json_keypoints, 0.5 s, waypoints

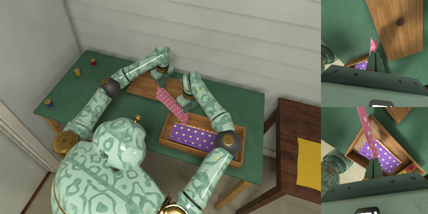R 586 -45 195, -1 0 -100, 93 -38 -1, 2. L 663 147 193, 0 0 -100, 93 -38 0, 2. Base. Camera -3 -242 1035, 51 30 -80, 53 -84 3
{"right": {"points": [587.0, -45.6, 314.8, 576.0, -41.1, 194.9, 596.1, -49.4, 194.7]}, "left": {"points": [663.2, 147.7, 313.4, 673.1, 143.0, 193.4, 653.0, 151.3, 193.4]}, "base": [0.0, 0.0, 0.000]}

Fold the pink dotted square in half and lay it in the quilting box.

{"right": {"points": [586.8, -44.2, 314.9, 576.6, -40.4, 195.0, 595.1, -48.0, 194.9]}, "left": {"points": [662.9, 149.2, 313.4, 672.1, 144.4, 193.4, 653.6, 152.0, 193.4]}, "base": [-1.1, -7.1, -0.032]}
